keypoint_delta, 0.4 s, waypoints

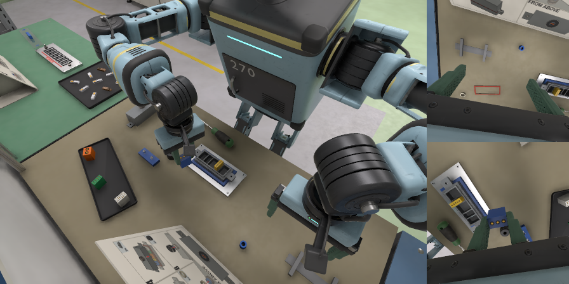R -85 516 360, -2 100 -1, -83 -2 -55, 31. L 158 438 135, 0 100 0, -76 0 65, 110. Base. Camera 1504, -1 78 62, 100 1 0

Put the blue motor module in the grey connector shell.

R605526516473500488530502512 L500500500 B500500500
